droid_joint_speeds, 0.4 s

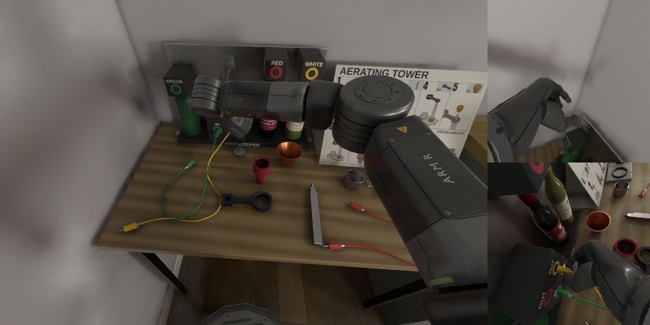R joints 99 6 -101 70 -120 90 9, 649 -44 958, 73 19 -66, -15 -89 -42, 8, tips 15 31 124, 15 63 126, 7 45 62, -10 43 56, -22 42 51. L joints 143 13 -111 88 -121 94 -31, 593 84 1327, 87 -7 -50, -26 -90 -34, 17, tips 15 -24 124, 15 -70 125, 7 -44 74, -10 -40 66, -22 -40 59. Torso joints 262. Base. Head -7 44. Camera 108 -9 1351, 67 -8 -74, -12 -99 1

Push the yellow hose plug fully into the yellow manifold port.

[-0.05, -0.12, -0.19, 0.20, -0.36, 0.21, 0.69, 0.90, 0.000, 0.001, 0.000, 0.000, -0.003, 0.000, 0.000, -0.001, 0.021, 0.001, -0.005, 0.015, 0.002, -0.008, 0.015, 0.00, 0.00, 0.00, 0.00, 0.00, 0.00, 0.00, 0.82, 0.000, 0.000, 0.000, 0.000, 0.000, 0.000, 0.000, 0.000, 0.000, 0.000, 0.000, 0.000, 0.000, 0.000, 0.000, 0.000, 0.000, 0.000, 0.000, 0.00, 0.00]
